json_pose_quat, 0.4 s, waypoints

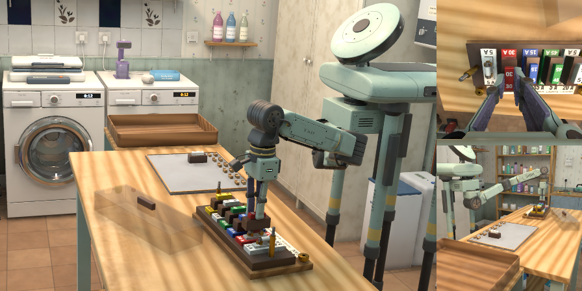R 665 442 128, 0 0 -100, 11 -99 0, 15. Base. Camera 1213 1740 708, -30 -91 -28, -95 30 6
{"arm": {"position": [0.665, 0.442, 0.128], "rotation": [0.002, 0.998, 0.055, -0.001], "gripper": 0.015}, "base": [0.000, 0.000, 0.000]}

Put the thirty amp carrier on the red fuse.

{"arm": {"position": [0.665, 0.441, 0.105], "rotation": [-0.002, 0.998, 0.055, -0.002], "gripper": 0.008}}
